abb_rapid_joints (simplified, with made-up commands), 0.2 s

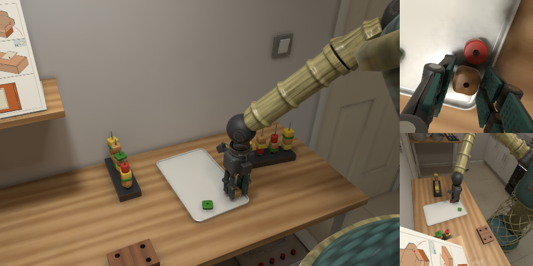R joints 126 34 24 109 -67 -43 49, 703 -274 35, 0 0 -100, -3 -100 0, 38. Torso joints 681. Base. Camera 30 260 814, 72 -42 -55, -50 -86 1
MoveAbsJ [125.7,33.7,24.0,108.6,-67.1,-42.5,48.7], v10, fine, tool0;
g_MoveTo 38.0;
Set_torso [681.1];
Set_base [0.0,0.0,0.0];

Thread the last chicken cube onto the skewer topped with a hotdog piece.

MoveAbsJ [125.6,33.8,24.0,108.5,-67.1,-42.5,48.6], v10, fine, tool0;
g_MoveTo 28.0;
